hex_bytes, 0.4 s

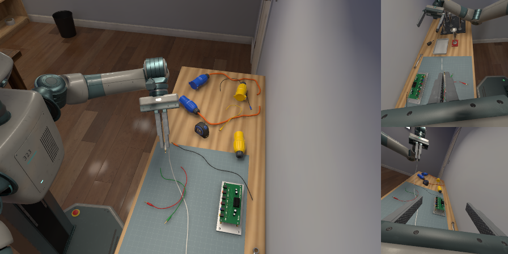R 31 780 228, 35 18 92, 92 -25 -30, 128. L -78 730 615, 13 70 -70, -99 11 -7, 7. Camera 1852, 1 72 69, 100 -1 0

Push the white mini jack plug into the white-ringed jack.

80180180480080080000093F54B420ADF77D580FFA
